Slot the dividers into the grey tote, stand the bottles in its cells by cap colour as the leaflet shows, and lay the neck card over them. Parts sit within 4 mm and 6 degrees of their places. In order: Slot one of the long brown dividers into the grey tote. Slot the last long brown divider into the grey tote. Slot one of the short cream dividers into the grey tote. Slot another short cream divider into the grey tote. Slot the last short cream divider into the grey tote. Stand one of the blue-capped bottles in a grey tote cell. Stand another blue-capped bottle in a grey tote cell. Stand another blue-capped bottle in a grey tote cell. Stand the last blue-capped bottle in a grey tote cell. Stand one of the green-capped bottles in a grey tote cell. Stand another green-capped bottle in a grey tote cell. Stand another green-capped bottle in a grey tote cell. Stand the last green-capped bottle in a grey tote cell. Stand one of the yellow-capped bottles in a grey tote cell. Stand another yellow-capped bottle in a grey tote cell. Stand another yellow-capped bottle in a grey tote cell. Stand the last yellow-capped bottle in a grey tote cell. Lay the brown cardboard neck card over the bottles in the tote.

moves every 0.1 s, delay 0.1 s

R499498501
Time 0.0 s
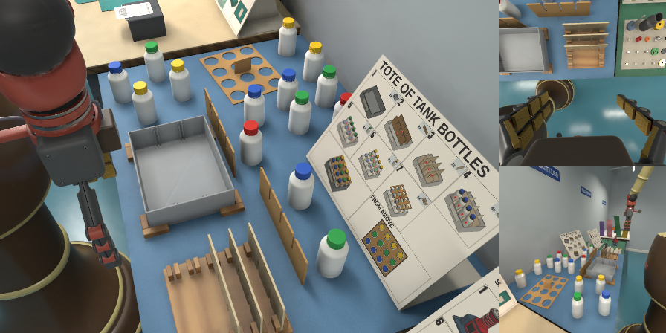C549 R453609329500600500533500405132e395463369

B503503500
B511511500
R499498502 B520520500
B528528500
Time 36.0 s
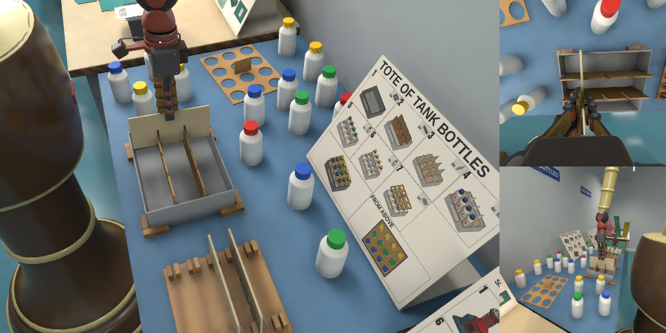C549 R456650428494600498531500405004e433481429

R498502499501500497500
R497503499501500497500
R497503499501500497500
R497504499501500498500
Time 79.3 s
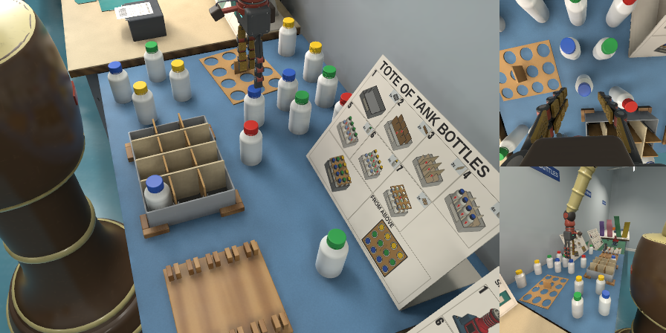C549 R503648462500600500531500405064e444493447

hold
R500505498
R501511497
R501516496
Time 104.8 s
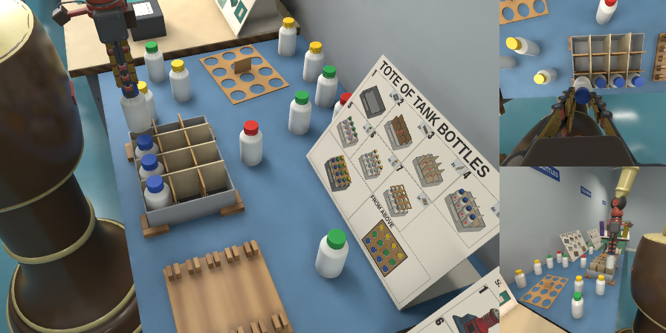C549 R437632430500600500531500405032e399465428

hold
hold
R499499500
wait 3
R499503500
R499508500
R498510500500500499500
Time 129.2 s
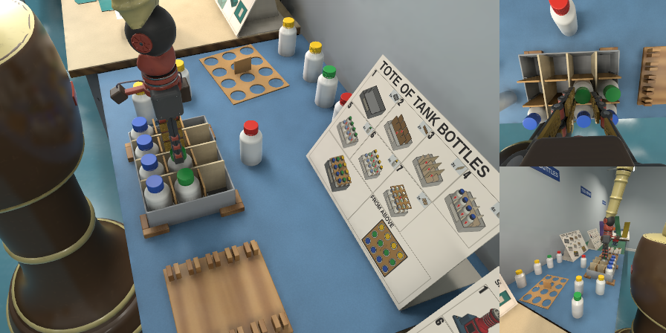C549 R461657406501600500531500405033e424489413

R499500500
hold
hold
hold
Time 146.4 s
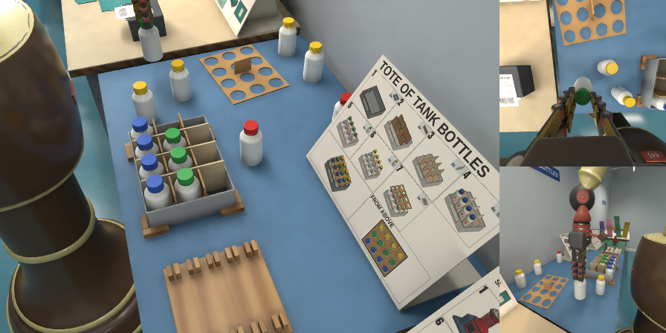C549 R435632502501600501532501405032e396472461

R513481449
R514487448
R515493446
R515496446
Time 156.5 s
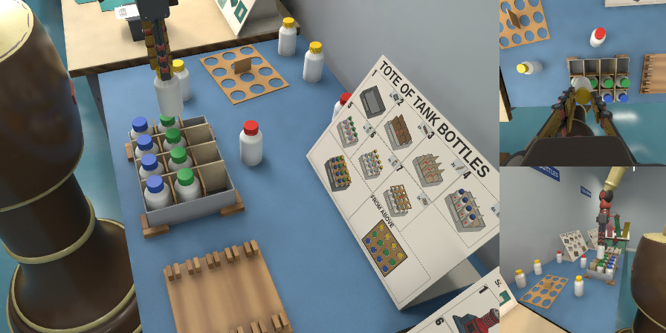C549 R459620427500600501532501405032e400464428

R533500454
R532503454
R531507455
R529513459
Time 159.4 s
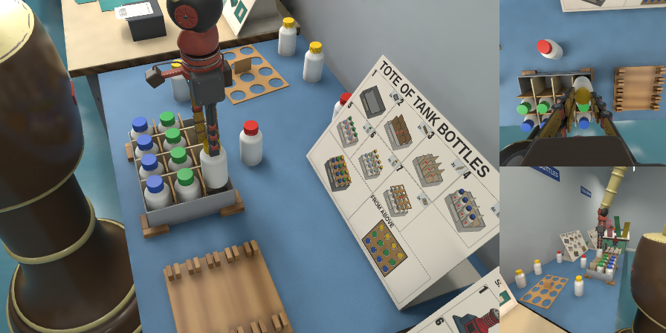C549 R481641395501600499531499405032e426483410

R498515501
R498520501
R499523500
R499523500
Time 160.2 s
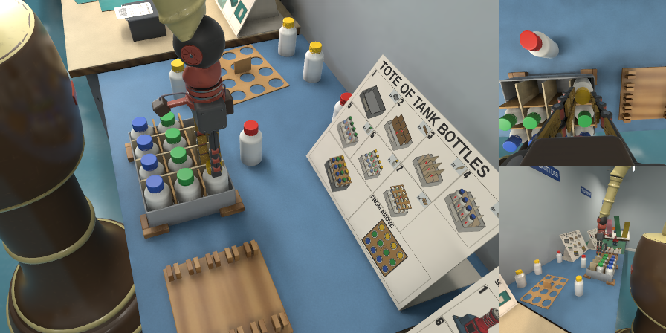C549 R481657396501600499531499405032e434495408

hold
hold
hold
hold
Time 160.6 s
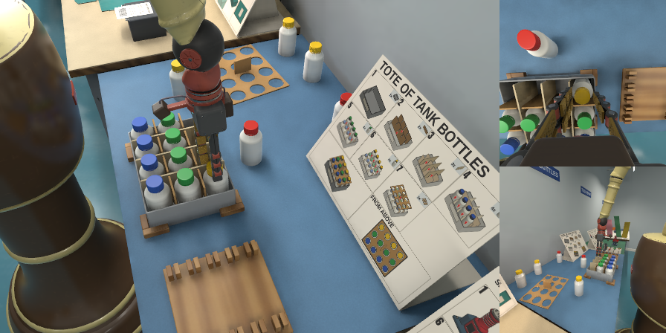C549 R482657396501600499531499405045e435495408

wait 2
R499488501
R500477504
R509472518
R517477534500500500505
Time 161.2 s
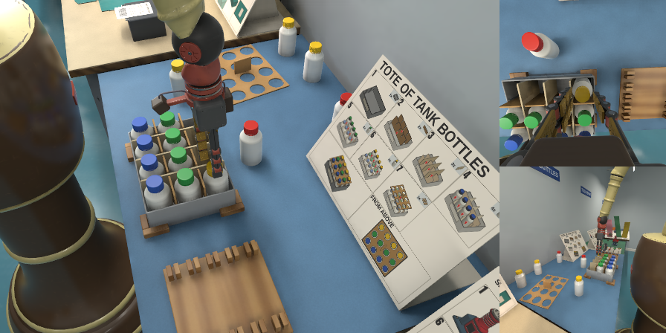C549 R482652397502600499531499405045e432490411

R523485545
R525492548500500501503
R527495549
R526497549
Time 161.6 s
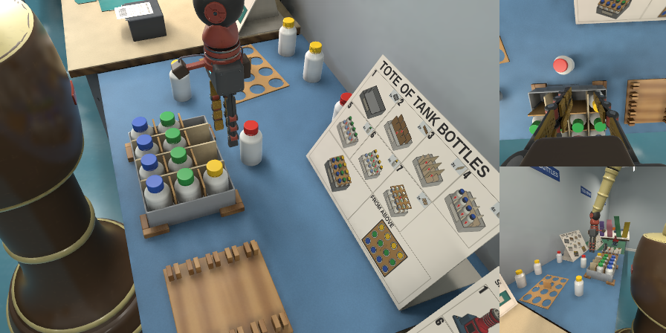C549 R493646415501600498531498405050e436490422

R524498549
R524499549
R525499549
R526499549502500499503
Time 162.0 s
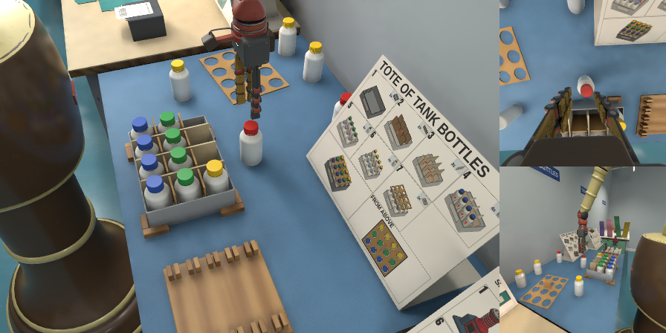C549 R505646436500600498531498405048e441495434

R526500548
R525500548501500500504
R525500548
R526499548501500500505
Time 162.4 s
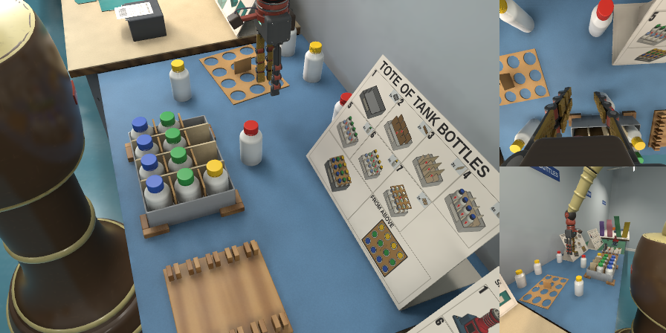C549 R515647454500600499531499405049e445500442

R526499548
R526499548
R525499548
R525499547
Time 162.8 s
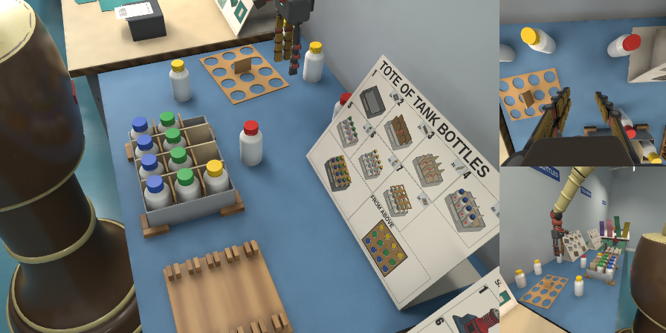C549 R527647475499600499531499405054e451509453

R525499547
R525500547
R525500545
R523500541
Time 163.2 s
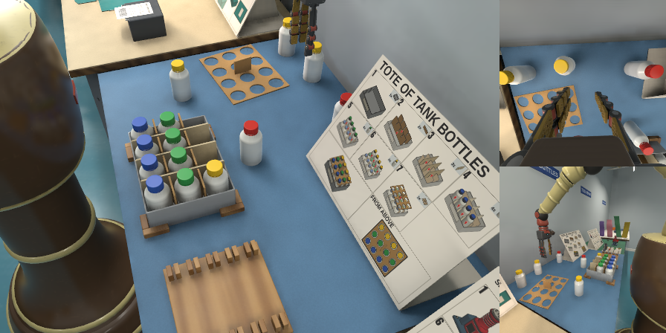C549 R540648498499600499531499405054e457525466

R517499531
R510498520
R505497508
R501497501
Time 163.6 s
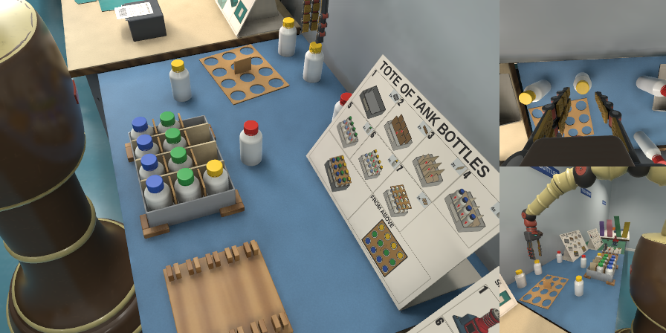C549 R547648510499600499531499405054e459535471

hold
hold
hold
hold
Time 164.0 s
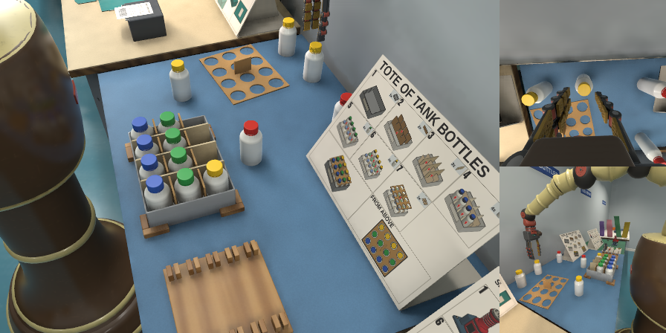C549 R547648510500600499531500405054e459535471

R499498499
R499498497
hold
hold
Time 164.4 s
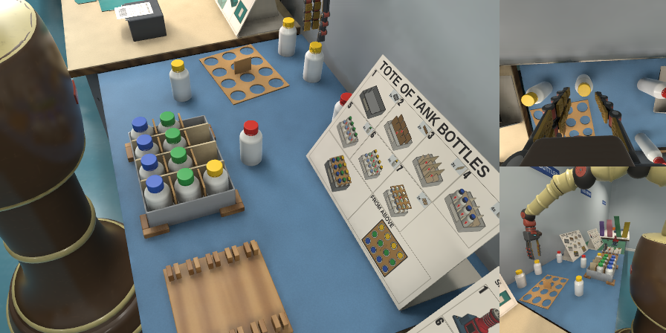C549 R548648510500600500531500405054e459535471

hold
R499504497501500500500
R500510496
R500515495
R501515496500500500470
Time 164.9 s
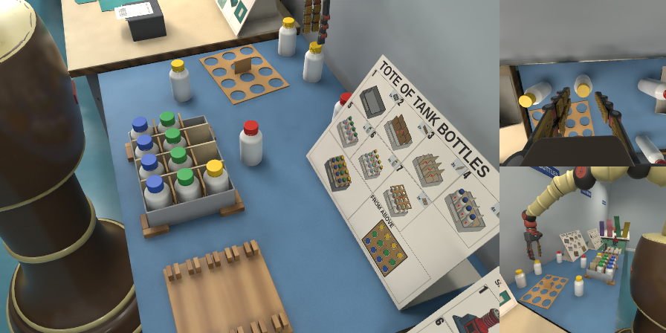C549 R548652509500600500531500405054e460538470

R500514497
R498511498
R498505498
R498500498
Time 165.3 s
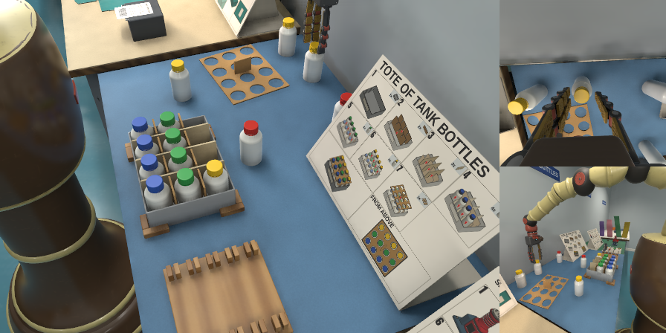C549 R548658509499600500531500405050e460543470

hold
hold
R499498499
hold
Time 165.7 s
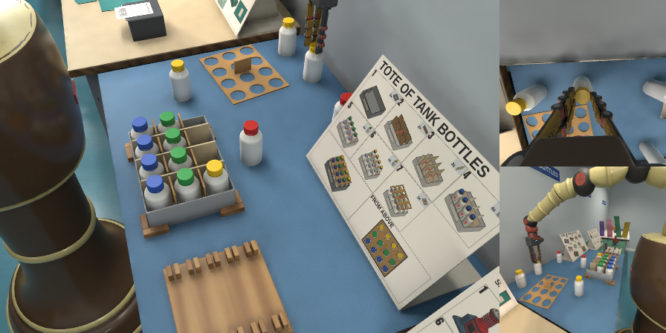C549 R548658509500600500531500405033e460543470

hold
hold
R498487498
R496476495
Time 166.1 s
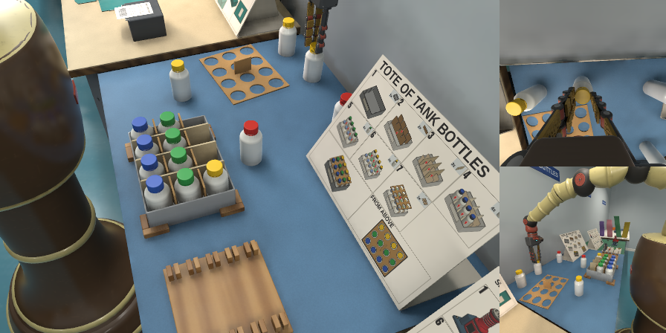C549 R548657509500600500531500405032e460541470

R489468483
R478470469
R472473459
R469477456
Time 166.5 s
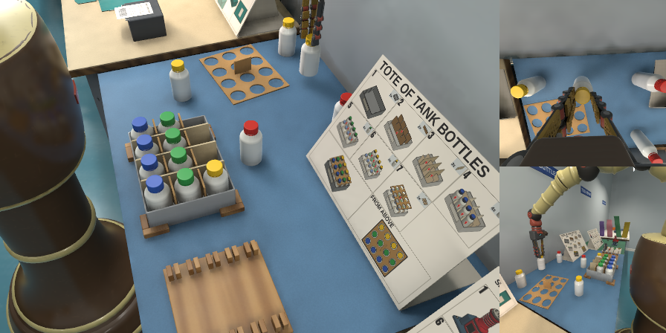C549 R540645498501600501531500405032e455520464

R469481455
R470483456
R470484456
R469484455
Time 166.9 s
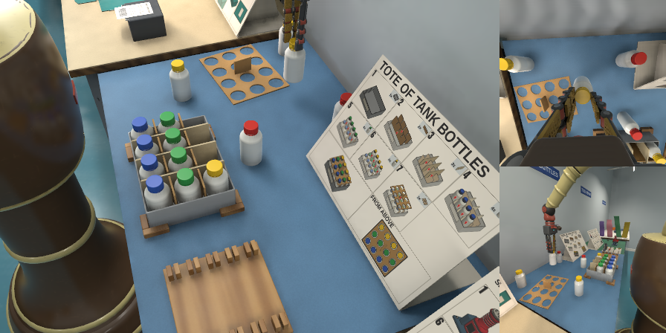C549 R529639482501600501531500405032e450507457

R468483454
R468483454
R469483455
R470484455
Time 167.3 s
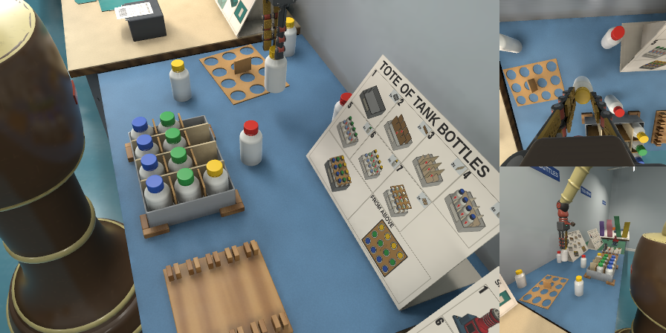C549 R513632461501600501531501405032e439489444

R469484455
R469484455
R469484455
R469484455
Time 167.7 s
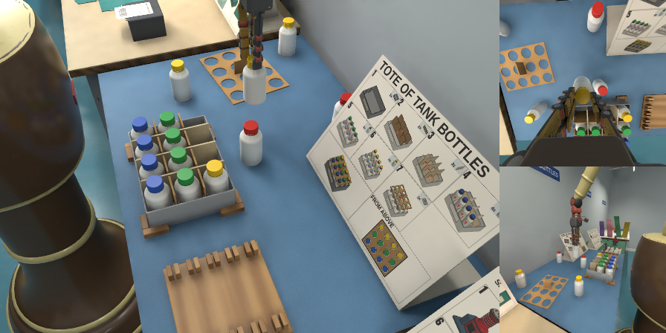C549 R500625442501600501531501405032e428479434

R469485455
R469487455
R469492454
R469499455
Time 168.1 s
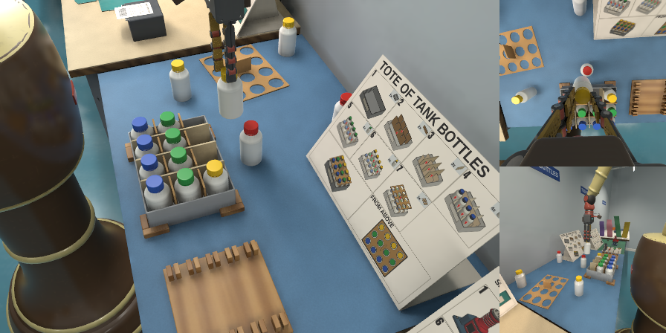C549 R486621424501600501531501405032e418472425

R472511460
R477522467
R486525480
R494520492
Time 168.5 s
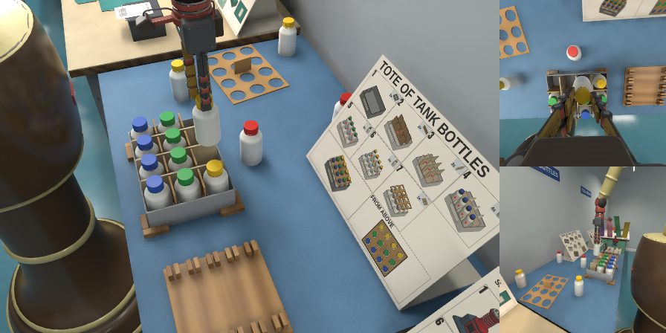C549 R477628410500600501531501405032e418473418

R498510499
R498503500
hold
hold
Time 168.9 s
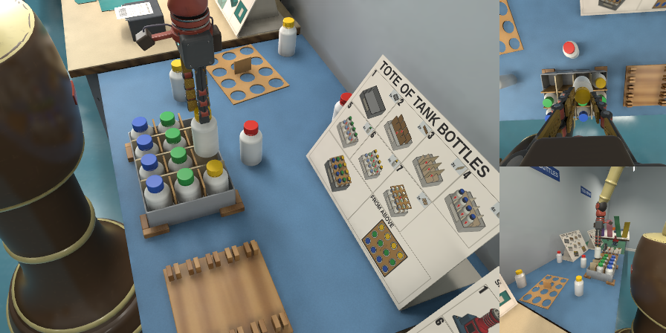C549 R476632410500600500531500405032e419475418

hold
hold
hold
hold
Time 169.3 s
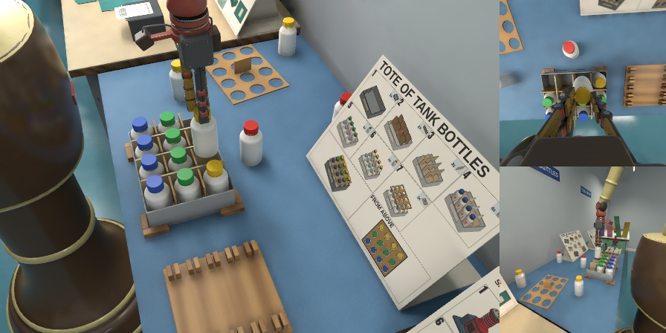C549 R476632410500600500531500405032e419475418

R499499502
hold
hold
R499498501
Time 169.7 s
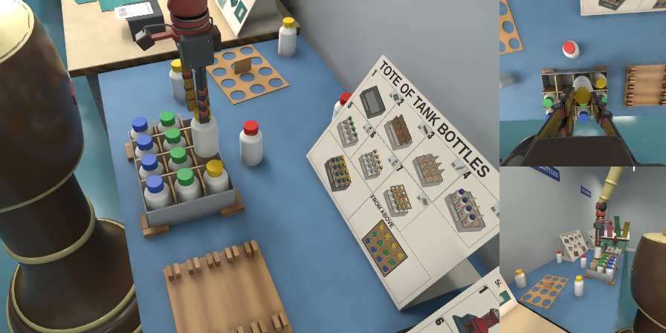C549 R477632410500600500531500405032e420475418

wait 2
R499499500
R499501501
R498503501500500499500
R498504501
R498504501499500499500
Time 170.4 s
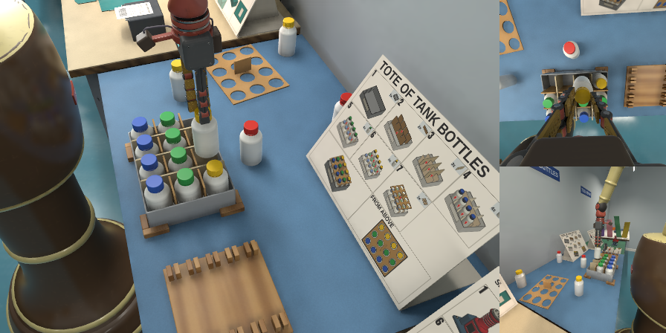C549 R476633410500600500531500405032e420476418

R499504501
R499504500499500499500
R499504500
R498504500
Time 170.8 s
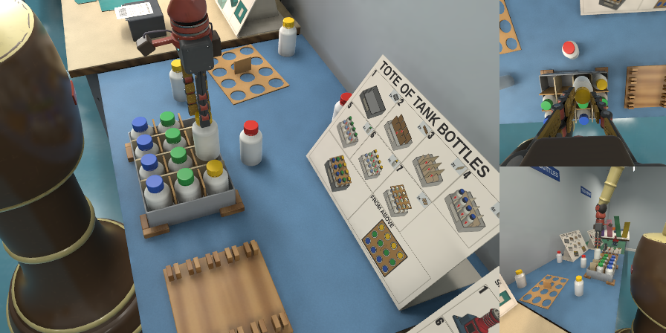C549 R477635410501600499531499405032e421477418

R499504500
R499504500
R499504501
R499503501
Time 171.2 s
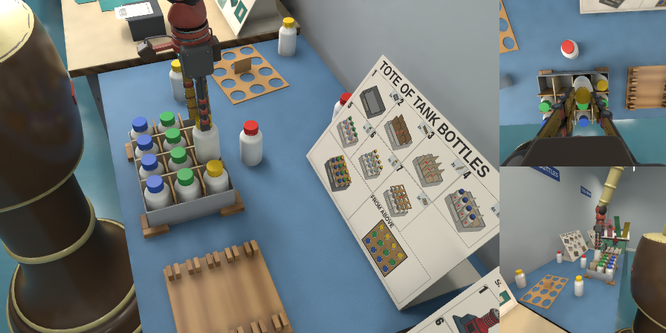C549 R476638410501600499531499405032e423479418

R499503500
R499503500
R498504500
R498504500
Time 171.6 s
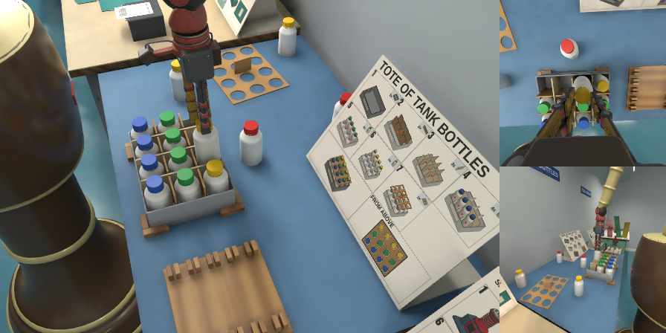C549 R477640410501600499531499405032e424480418

R499504500
R499504501
R498504501
R498504501
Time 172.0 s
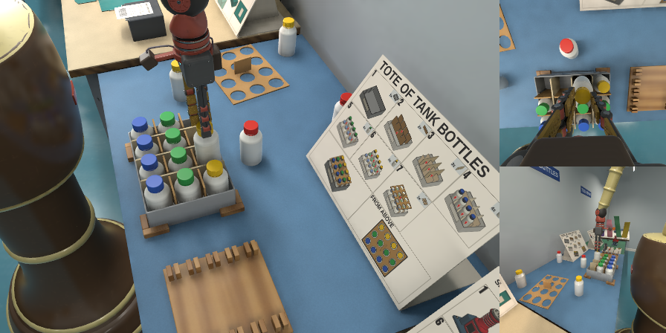C549 R477643410501600499531499405032e426482418

R499503500
R499504500
R499504500
R499504500
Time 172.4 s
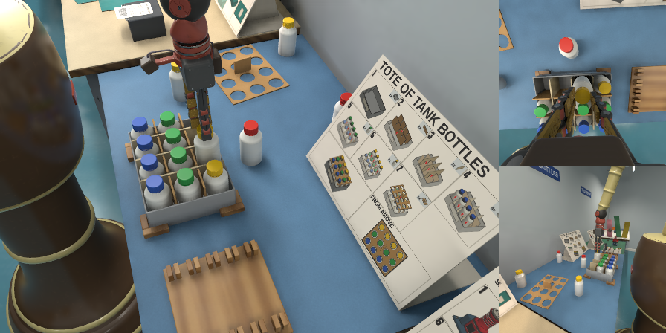C549 R476645410501600499531499405032e427484418

R499503500
R499503501
R499503501
R499504501
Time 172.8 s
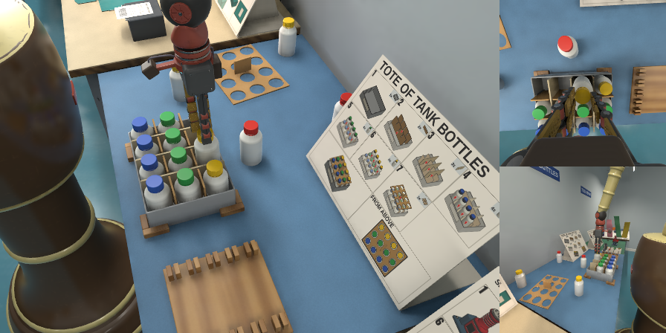C549 R477647410501600499531499405032e428485418

R498504500
R498504500
R498504500
R499504500
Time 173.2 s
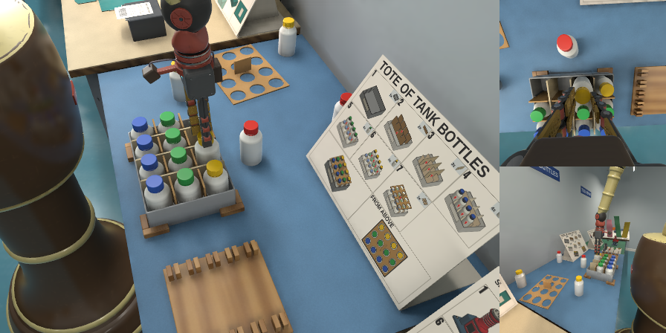C549 R476649410501600499531499405032e429487417

R499503500
R499503501
R499504501
R499504501
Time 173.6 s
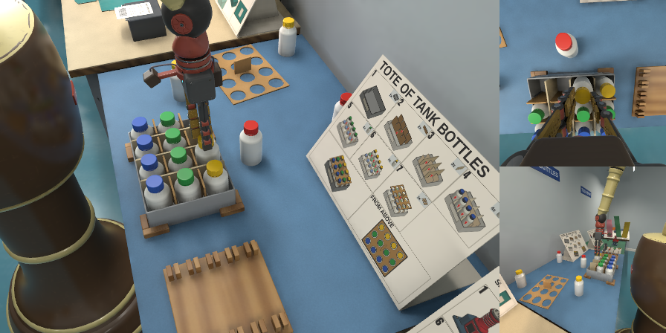C549 R476652410501600499531499405032e431489417

R499504500
R498504500
R498504500
R498503501
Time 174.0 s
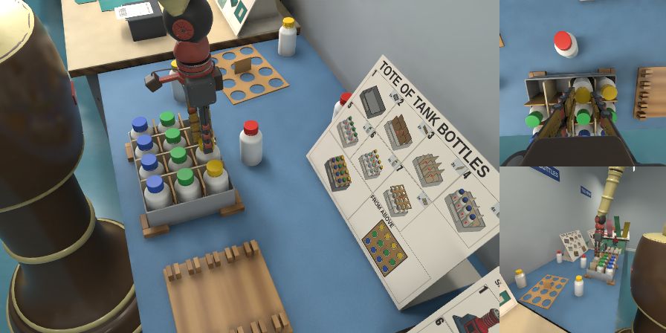C549 R477654410501600499531499405032e432490417

R499503501
R499503500500500500514
R499503500500500500513
hold
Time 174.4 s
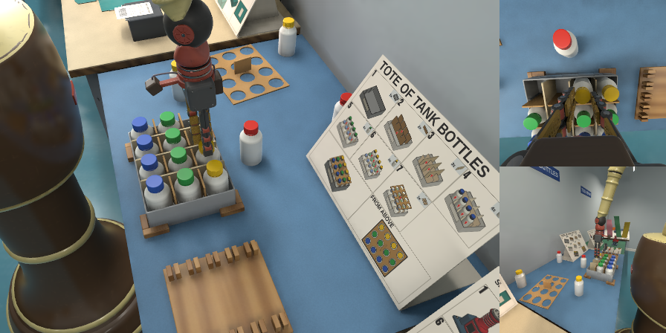C549 R476656410501600499531499405032e433492417

hold
hold
hold
hold
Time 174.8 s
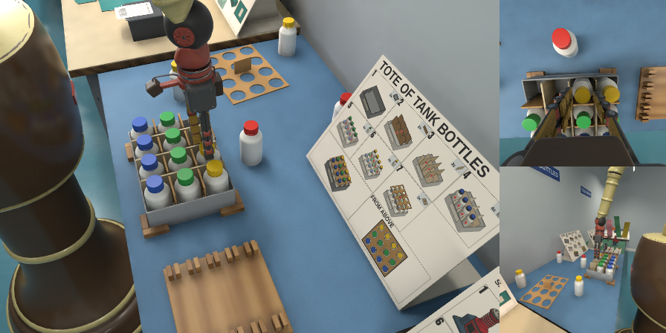C549 R476657410501600499531499405045e433492417

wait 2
R499488501
R497477504500500500504
R493473519
R486478536500500500503
